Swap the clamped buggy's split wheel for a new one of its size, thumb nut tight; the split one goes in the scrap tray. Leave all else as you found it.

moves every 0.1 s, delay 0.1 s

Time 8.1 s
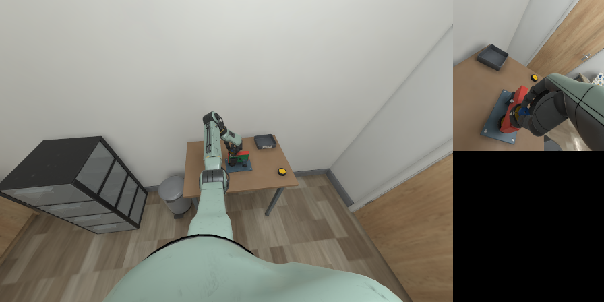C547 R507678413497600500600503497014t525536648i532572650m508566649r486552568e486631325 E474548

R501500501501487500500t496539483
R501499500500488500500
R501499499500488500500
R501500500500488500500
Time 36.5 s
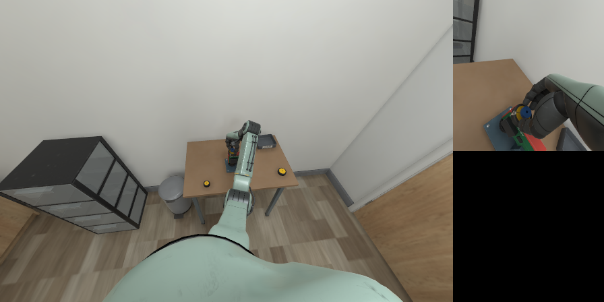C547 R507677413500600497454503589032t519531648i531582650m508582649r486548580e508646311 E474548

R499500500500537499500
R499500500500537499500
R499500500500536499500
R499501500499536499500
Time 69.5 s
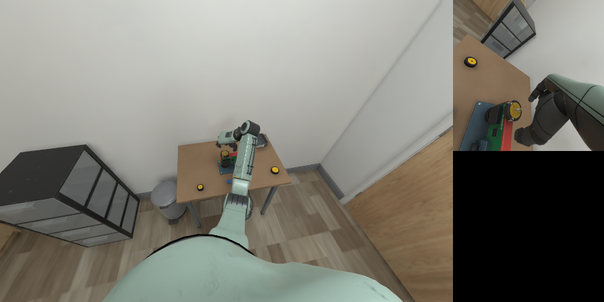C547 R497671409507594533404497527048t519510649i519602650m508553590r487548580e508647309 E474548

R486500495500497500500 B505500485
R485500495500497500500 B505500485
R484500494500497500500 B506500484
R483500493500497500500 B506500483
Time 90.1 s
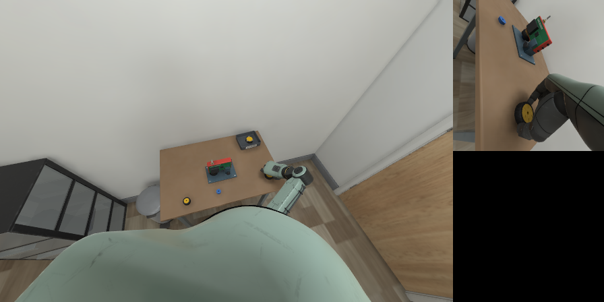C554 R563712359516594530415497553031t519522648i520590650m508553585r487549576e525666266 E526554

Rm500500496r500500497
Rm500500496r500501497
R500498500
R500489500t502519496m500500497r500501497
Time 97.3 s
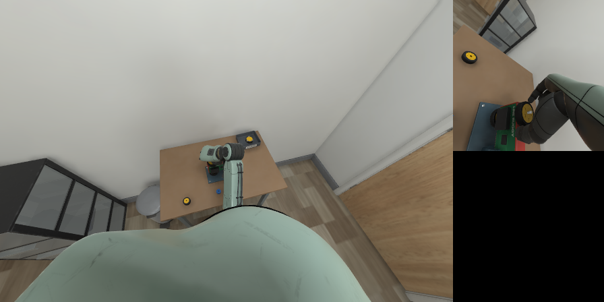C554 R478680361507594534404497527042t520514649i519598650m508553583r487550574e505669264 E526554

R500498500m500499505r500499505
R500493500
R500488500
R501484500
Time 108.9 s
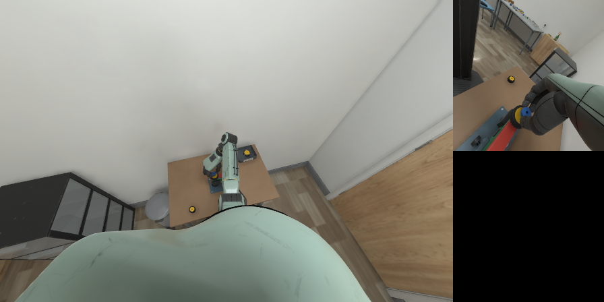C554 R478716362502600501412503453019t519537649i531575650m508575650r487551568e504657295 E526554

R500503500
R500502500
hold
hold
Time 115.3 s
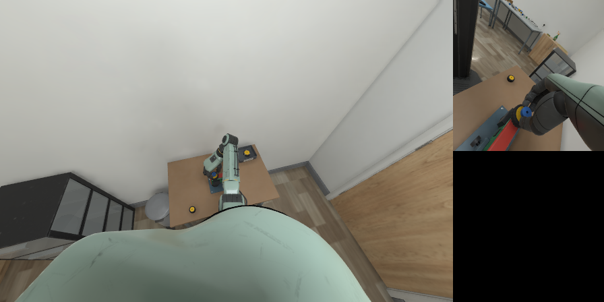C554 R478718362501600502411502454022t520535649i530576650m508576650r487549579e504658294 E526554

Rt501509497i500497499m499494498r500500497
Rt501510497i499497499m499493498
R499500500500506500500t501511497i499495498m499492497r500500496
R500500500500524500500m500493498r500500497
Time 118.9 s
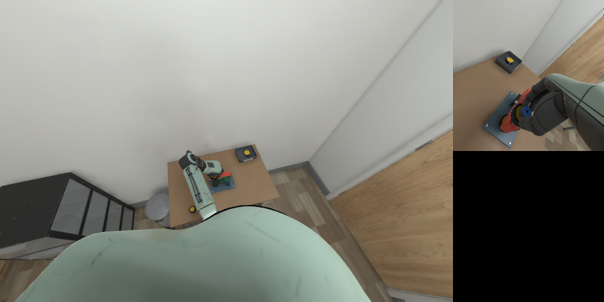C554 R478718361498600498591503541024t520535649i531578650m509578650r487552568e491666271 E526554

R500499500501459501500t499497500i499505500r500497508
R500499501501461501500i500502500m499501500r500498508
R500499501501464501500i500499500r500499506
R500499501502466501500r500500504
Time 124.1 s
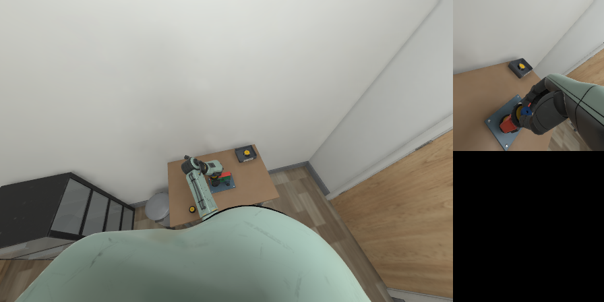C554 R477718362498600499583502556018t521538649i531575650m508575650r487552567e494668265 E526554

R501500500499534500500t499507498i499496499m500497499
R501499499t499500500i500499500m500499500
Rt500499500i500501500m500501500
Ri500501500
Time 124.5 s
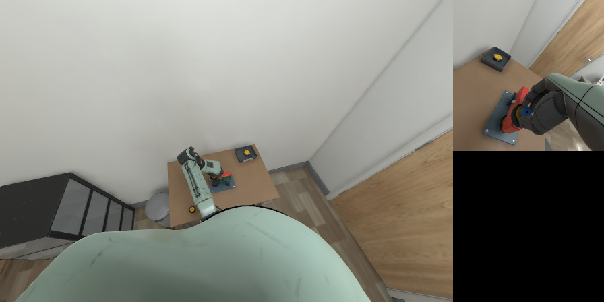C554 R478718361498600500599502513020t521537649i531576650m508575650r487552567e488664277 E526554

R500500499500489500500i500501500m500501500
R500500500500471500500t500500499i500501500m500502500
R500500500500460501500t500496500i500505500m500505500r500500501
R500500500500458501500t499493500m500506500r500498505
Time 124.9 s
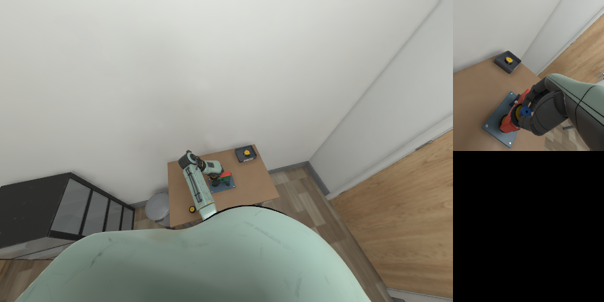C554 R478718361498600499595502532022t521536649i531578650m508577650r487552567e491666272 E526554

R500499500501460500500t499495500i499503500r500499506
R500499501502462500500t499498500m500502500r500499506
R500500501501465501500t499500500r500499506
R500500500501467501500r500498505
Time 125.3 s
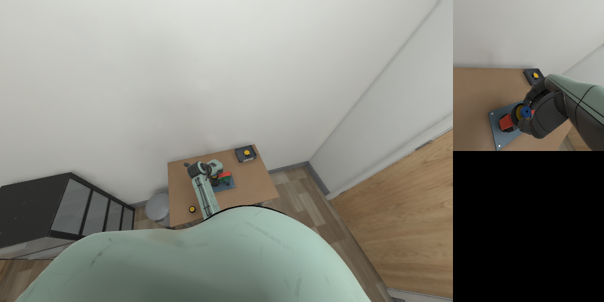C554 R477718361499600497554503584033t520530649i531582650m508582650r487551574e498669258 E526554

R500499500501468501500r500498504
R501498500501469501500
R501499500501471501500
R500499501501472501500r500500501
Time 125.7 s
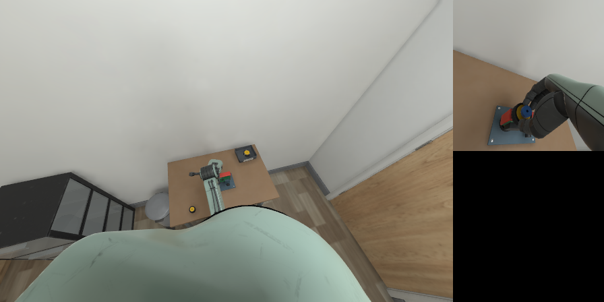C554 R478718361500600497509503600033t520530649i531582650m508582650r487548579e503670251 E526554

R500500501501472501500
R500499501501472501500
R501499500501472501500
R501500500500472500500
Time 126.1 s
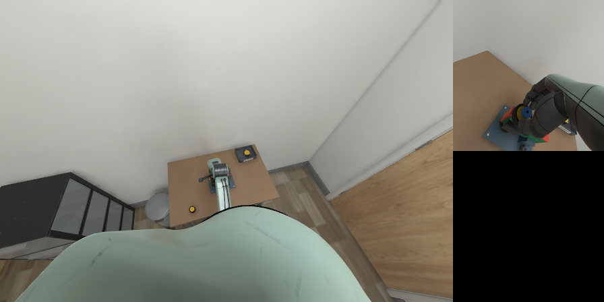C554 R478718361501600498466502594033t520530649i531582650m508582650r487548580e504670251 E526554

R500500501500470500500
R500499501500469501500
R501499501500468501500
R501500500499465500500
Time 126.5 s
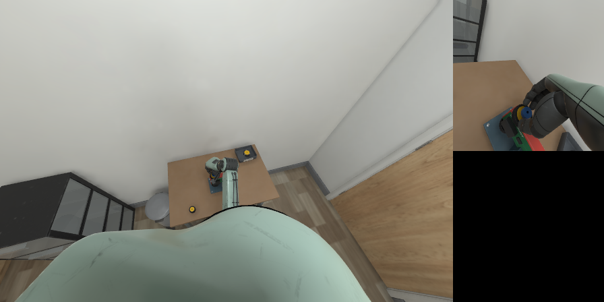C554 R478718361502600499428502569033t520530649i531582650m508582650r487548580e504670258 E526554

R501500500499463500500
R501499501499461500500
R500499501499458500500
R500499501499456500500t500502500i500496500m500498500
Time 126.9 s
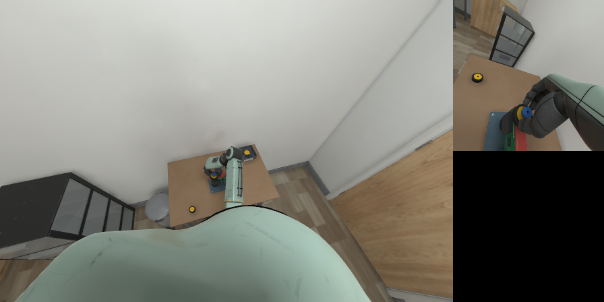C554 R478718361502600500403502526033t520530649i531582650m508582650r487548580e505666273 E526554

R500500501499455500500t500505500i500494500m500494500
R500499501499458500500i500494500m500491500
R500499500499474500500t500505500i500494500m500495500
R500499499499491499500t500504500i500495500m500501500
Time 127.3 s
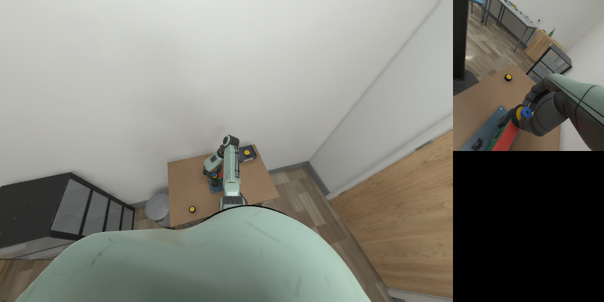C554 R478718362501600502408502460024t520534649i531577650m508577650r487548580e504659292 E526554

Rt499500500i500498499m500498499
Rt500505498i500497498m500495498r500500499
R501500500500504500500t501508497i499496498m500494498r500500496
R500500501500520500500t501510497i499496499
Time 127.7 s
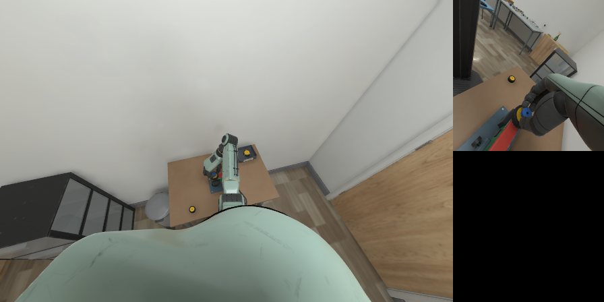C554 R478718362502600501411502454020t519536648i531574650m508576650r487548579e504657295 E526554

R500500500500537500500t501511497i499495499m499493498r500500496
R501500500500544500500t501512497i499494498r500500497
R500500500500545500500t501513497i499493498m499492497r500500497
R500501500501543499500m500491497r500500497
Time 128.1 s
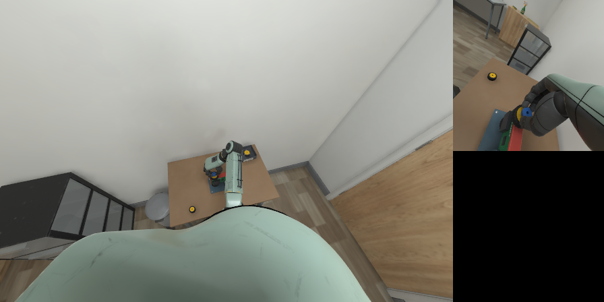C554 R478718362502600499400502507018t520537648i531573650m508576650r487549574e506663283 E526554

R501501500501541499500r500501497
R501501500501539500500r500501497
R501501500501536500500
R501501499501533499500r500501497
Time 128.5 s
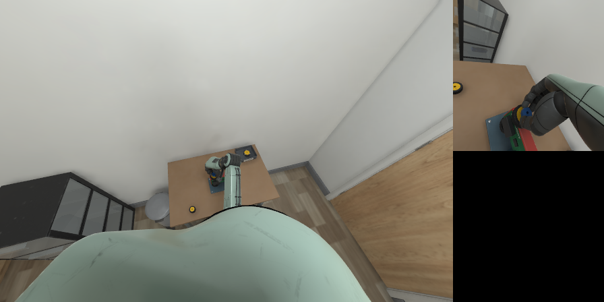C554 R478718362501600498422502563018t520537648i531573650m509576650r487549570e505669264 E526554

R501501499500531499500
R501501500500530499500
R501501499500529499500r500502499
R501501499501528499500
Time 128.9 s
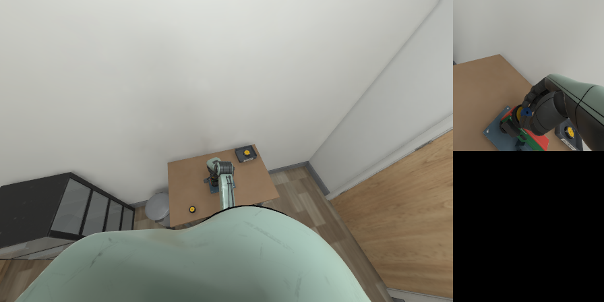C554 R478718361501600497460503592018t520537648i531573650m509576650r487550568e504670254 E526554

R501501499500528499500
R501501499500528499500
R501501499500528499500
R501501499500528499500
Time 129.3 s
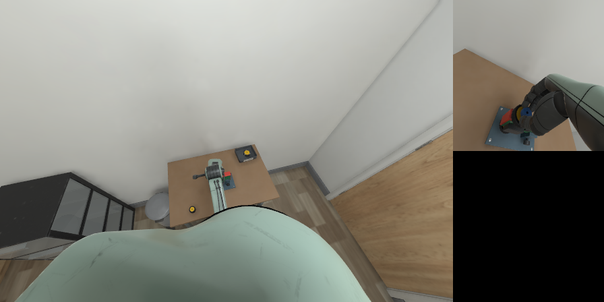C554 R478718361500600498502502600018t520537648i531573650m509576650r487552567e504670250 E526554

R501501499499529499500
R501501499499531500500
R501501499500532500500
R501501498499534499500
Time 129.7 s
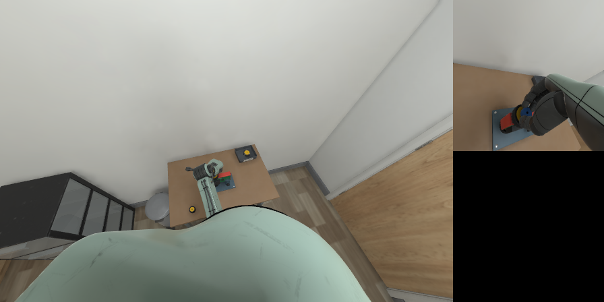C554 R478718362498600499546502589018t521537648i531573650m509575650r487552567e501670254 E526554

R500501499499536499500
R500501499499538499500
R500501498499541500500
R500501499499543500500
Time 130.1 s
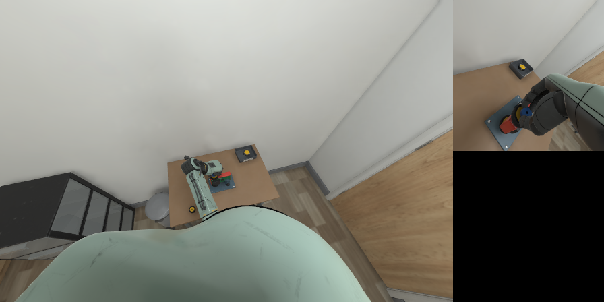C554 R477718362498600500587502550018t521537648i531573650m509575650r487552567e495668265 E526554

R500500499498534500500t500507498i499496499m499495498
R500500498498517500500t500501500i500499500m500499500
R500499498499503500500t500499500i500501500m500501500
hold
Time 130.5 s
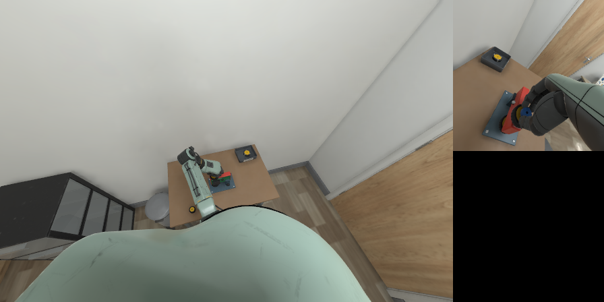C554 R478718361498600500599502512019t521536648i531574650m508576650r487552567e488664277 E526554

R500500499500490500500t499500500i500501500m500501500
R500501500500473501500t499499500i500501500m500502500
R499501500500460501500t499496500i500504500m500505500
R500500500500457500500t499494500i499507500m500505500r500498505
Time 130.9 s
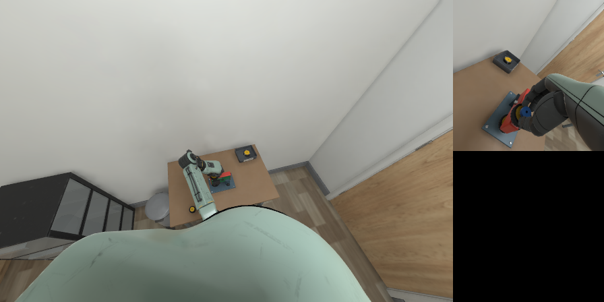C554 R478718361498600499593502538024t521534649i531577650m509578650r487552567e490665272 E526554

R500499500501459501500t499496500i499506499r500496508
R500499500501461501500t499499500r500497508
R500499501501464500500i500500499r500499507
R500499501502466501500i500499501
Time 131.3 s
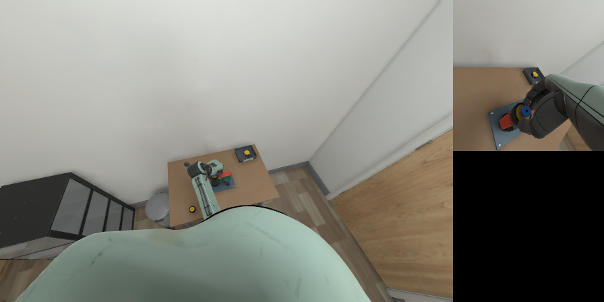C554 R478718361499600497555503583034t520530649i531583649m509582650r487548575e498669258 E526554

R500498501502467501500r500500503
R500498501501469501500
R500498501501471501500i500499500
R500498501502471501500
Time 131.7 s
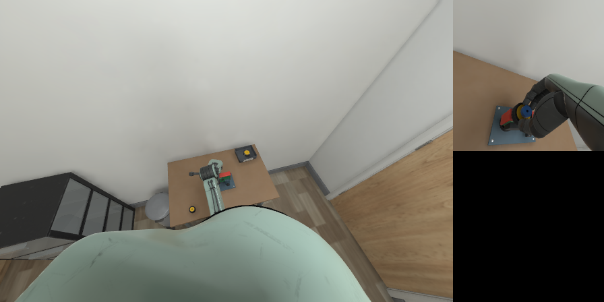C554 R478718361500600496511504599033t520530649i531582651m509582650r487548579e502670251 E526554

R500499501501471501500
R500499500501472500500
R501499501501472500500
R501499501500471501500
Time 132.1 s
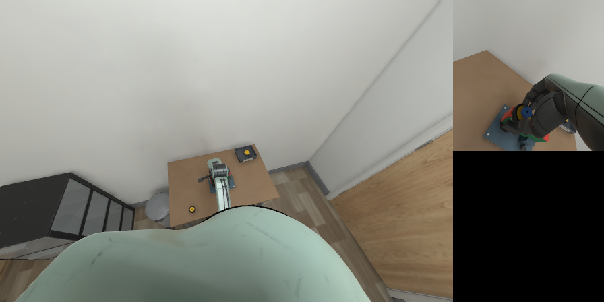C554 R478718361502600498468503595033t520530649i531582650m509582650r487548579e504670251 E526554

R501499501500470501500
R500499501500470501500
R500499501500469501500
R501499501500465500500
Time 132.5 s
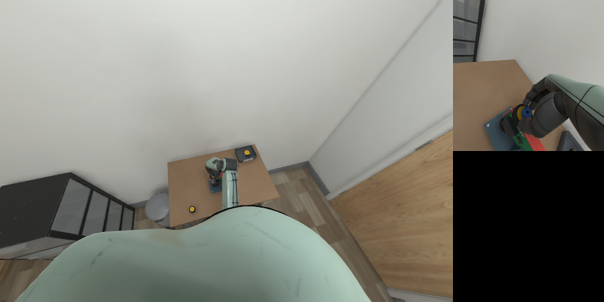C554 R478718361502600498429502570033t520530649i531582650m509582650r487548579e504670258 E526554

R501499501500462500500
R500499501499461500500
R500500501499459500500
R501499501499457500500t500502500i500496500m500497500
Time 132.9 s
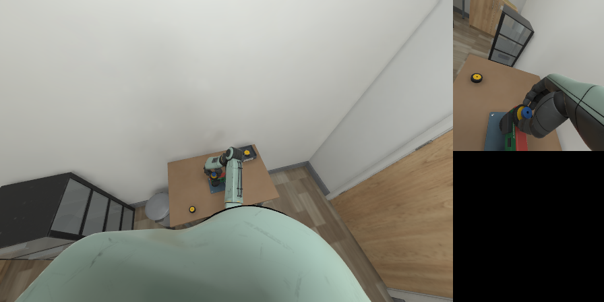C554 R478718361503600500402503519033t520530649i531582650m509582650r487548579e505666273 E526554

R501499501499455500500t500505500i500493500m500494500
R500499501499457500500
R499499501499472500500t499505500i500494500m500494500
Rt499504500i500498499m500499499
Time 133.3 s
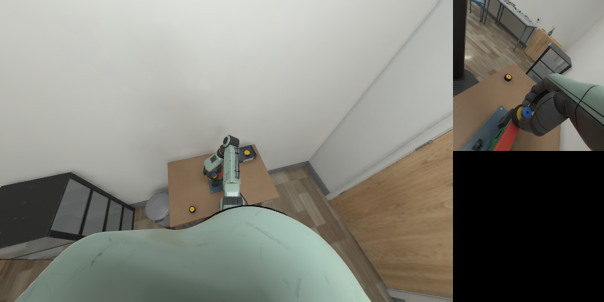C554 R478718362501600502410502457023t520535649i531576651m509577650r487548579e504659292 E526554

Rt499500500i500497499m500498499
Rt501505498i499495498m499496498
R501500500500502500500t502511497i499493498m499493498r500500496
R501500500500517500500
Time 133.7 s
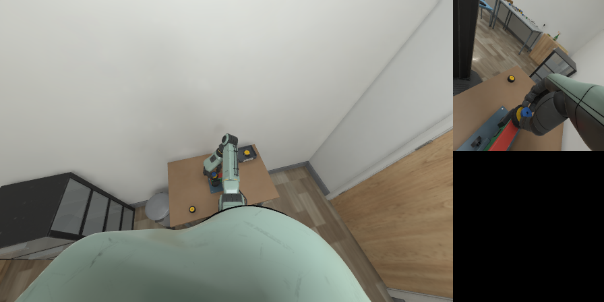C554 R478718362502600501411502454020t519536649i531574650m508575650r487548579e504657295 E526554

R500500500500536499500
R501500499500544499500t501511497i499493498m500494498r500500497
R501500499501545500500t501513496i498492498m500493497r500500497
R501500499501544500500t501514496i498491498r500500497
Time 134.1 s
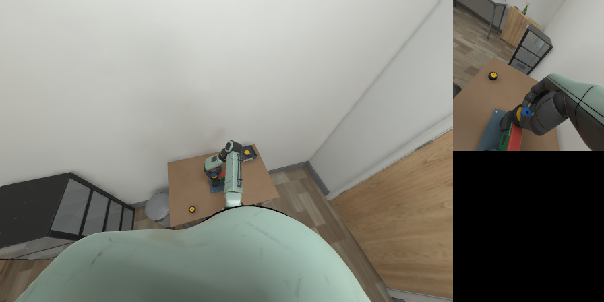C554 R478718362503600499400503505018t519537648i531574650m508575650r487549574e505663283 E526554

R500500499500541500500r500501497
R500500499500539500500m500492497r500501497
R501500499501536500500t502513496r500501497
R501501499501533499500
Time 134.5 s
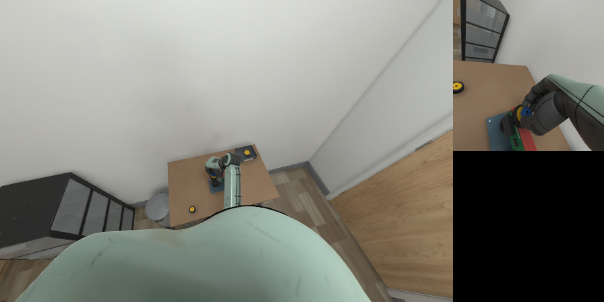C554 R478718361501600498421503562018t519537648i531574650m508575650r487549570e505668265 E526554

R500501499501532499500r500501498
R500501499501531499500
R501501499500529499500
R501501499500528499500r500501499
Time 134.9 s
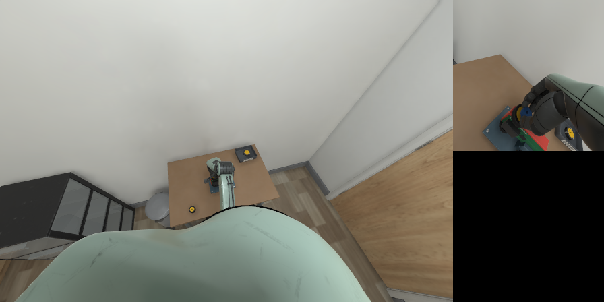C554 R478718362501600498459502591018t520537648i531574650m508575650r487551568e504670253 E526554

R500501499500528499500
R500501499500528499500
R501501499500529499500
R501501499500529499500
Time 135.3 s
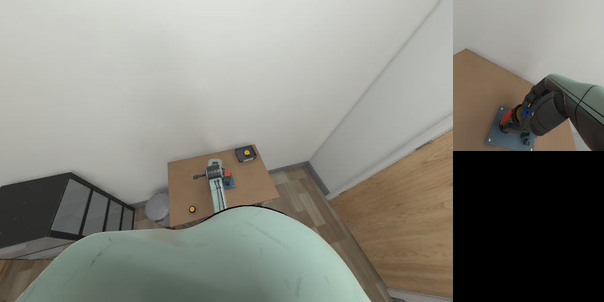C554 R478718362500600498500502600018t520537648i531574650m508574650r487551567e503670250 E526554

R500501499500529499500
R500501499499530500500
R500500499499532500500
R500500499499533499500
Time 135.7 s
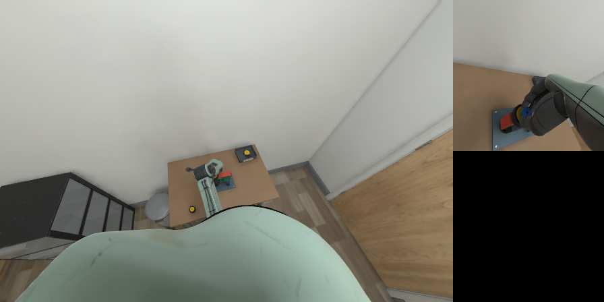C554 R478718362498600498545502589018t521537648i531574650m508574650r487551567e501670253 E526554

R500501499499536499500
R500500499499538500500
R500500499499540500500
R500500499499542500500
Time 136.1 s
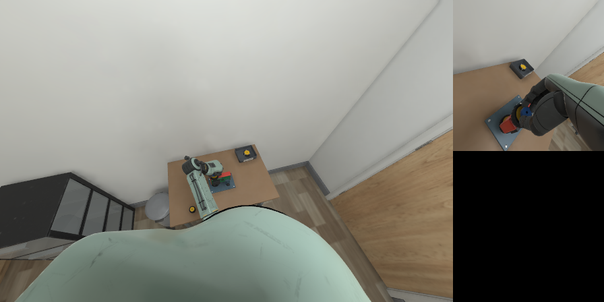C554 R478718362497600500586502551018t521537648i531574650m508574650r487551567e495668264 E526554

R499500499499536499500t499508498i499495498m500496499
R499499499499519499500t500501500i500499500m500499500
R500499499t500499500i500501500m500501500
R500499499499499501500
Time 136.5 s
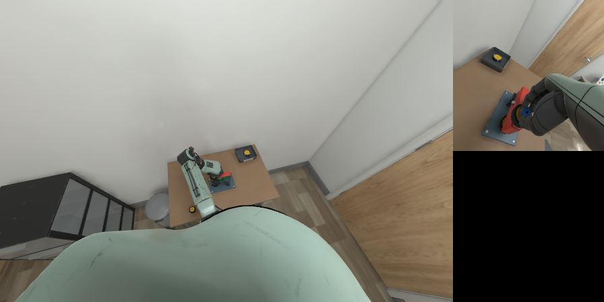C554 R478718361499600500599501512020t521536648i531575651m508575650r487551567e488664277 E526554

R500500499499491501500t500499500i500501500m500501500
R500500500500474501500m500501500
R500500500500461501500t500496500i499504500m500504500
R500499499501458500500t499494500i499508499m500507499r500498505
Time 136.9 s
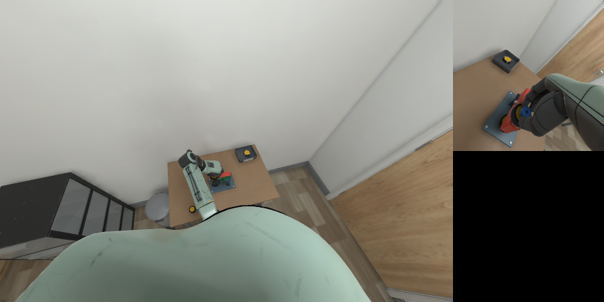C554 R478718361498600498593503537023t521535649i531577651m508576650r487551567e490665273 E526554

R500499500501459500500t499496500m500507499r500499506
R500500501501461501500i500503499m500503500r500500508
R500500501501464501500i500499500r500499507
R500499501502466501500
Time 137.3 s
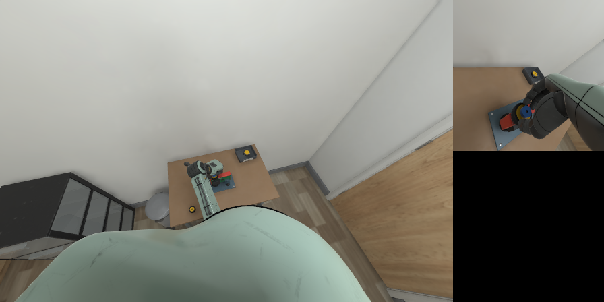C554 R477718361499600497556503583034t520530649i531584650m508583650r487550575e498669259 E526554

R500498500502467501500m500499500r500498504
R501498500501469500500
R501498501501471500500
R501498501501471501500
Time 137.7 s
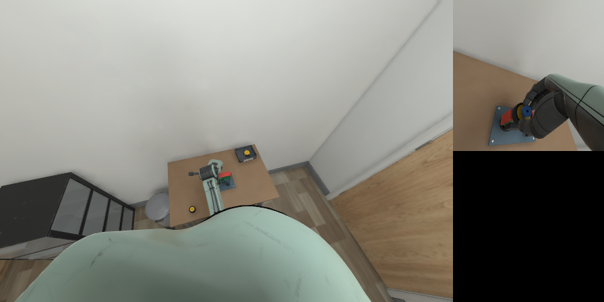C554 R478718361501600496512503599033t520530649i530582650m508582650r487548580e502670252 E526554

R501500500501471501500
R501500500501472501500
R500499501501472501500
R500499501500472501500
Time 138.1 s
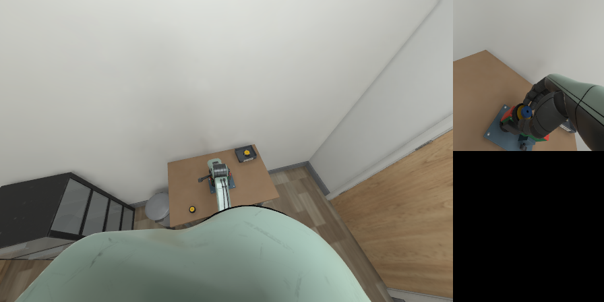C554 R478718361501600498468503595033t520530649i530582650m508582650r487548580e504670251 E526554

R501499501500471500500
R501499501500469500500
R501499501500469501500
R501500500500466501500
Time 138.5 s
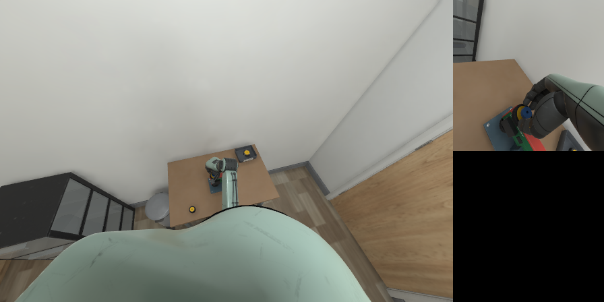C554 R478718361502600499429502571033t520530649i530582650m508582650r487548580e504670258 E526554

R501500500500463500500
R500499501499461500500
R500499501499459500500
R501499501499457500500t499501500i500498500m500498500
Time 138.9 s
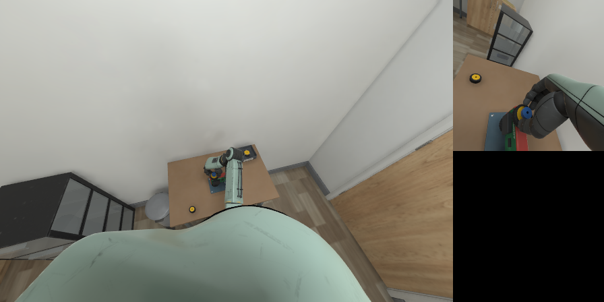C554 R478718362502600500402502521033t520530649i530582650m508582650r487548580e505667272 E526554

R501500501499455500500t499505500i500495500m500495500
R500499501499456500500t500508500
R499499500499470499500t500504500i500495500m500495500
R499499500499488499500t500504500i500495500m500501500
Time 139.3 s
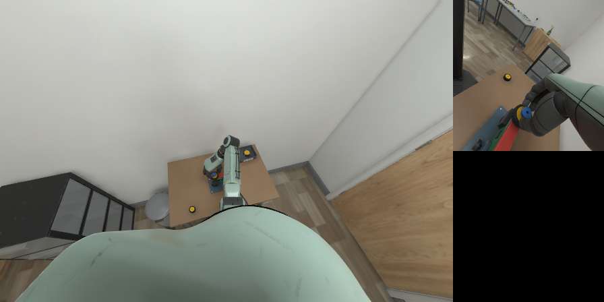C554 R478718362501600502409502458023t520536649i531577650m508578650r487548580e505659291 E526554

Rt500498500i500495500
Rt500505499i500499499m500498499r500500499
R501500500500502500500t500509498i500498499m500495499r500500496
R501501500500516500500t500508498i500500499
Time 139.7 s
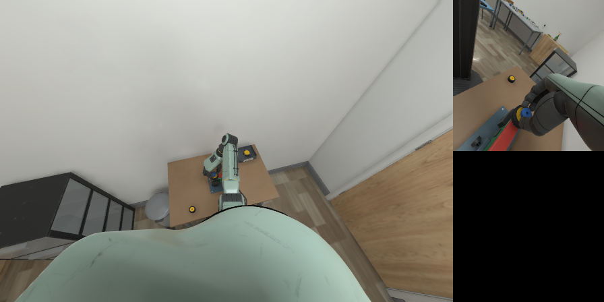C554 R478718362502600501412502453021t520535649i531575650m508577649r487548579e504657295 E526554

R500501500500534499500t500507498i499498499r500500496
R500500499500543499500t501508498i499497499m499495498r500500497
R500500499500545500500t501509498i499495499m499494498r500500497
R500501500501544500500t501511497m499493498r500500497
